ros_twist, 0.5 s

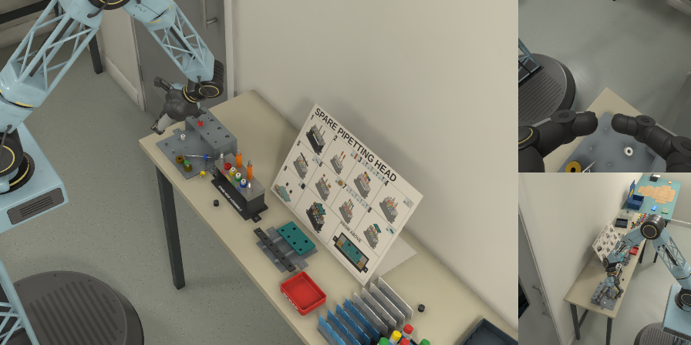R 543 84 118, -35 53 -77, 80 60 5, 15, tips 0 -20 158, 30 124 157, 0 18 161, -30 124 158. Base. Camera -86 -1351 1509, 39 57 -72, 82 -57 0

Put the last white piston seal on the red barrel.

twist: {linear: {x: 0.053, y: 0.002, z: 0.002}, angular: {x: -0.32, y: -0.37, z: 0.44}}
gripper: {position: 0.015}
thumb: {thumb_x: 0.000, thumb_y: 0.000, thumb_z: 0.000}
index: {index_x: 0.000, index_y: 0.000, index_z: 0.000}
middle: {middle_x: 0.000, middle_y: 0.000, middle_z: 0.000}
ring: {ring_x: 0.000, ring_y: 0.000, ring_z: 0.000}
cmd_vel: {linear: {x: 0.000, y: 0.000}, angular: {z: 0.000}}
